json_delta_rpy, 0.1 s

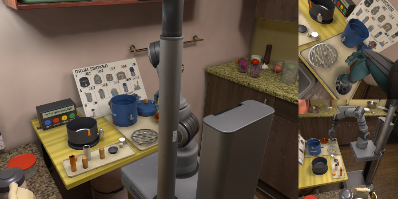R 381 -166 151, -31 6 -95, 94 16 -29, 41, tips 13 12 104, 20 66 105, 5 66 105. Base. Camera -489 519 718, 74 -52 -43, -57 -82 0

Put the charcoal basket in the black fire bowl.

{"arm": {"position": {"x": -1.6, "y": -11.4, "z": -8.3}, "rotation": {"roll": -0.6, "pitch": -2.4, "yaw": -1.9}}}
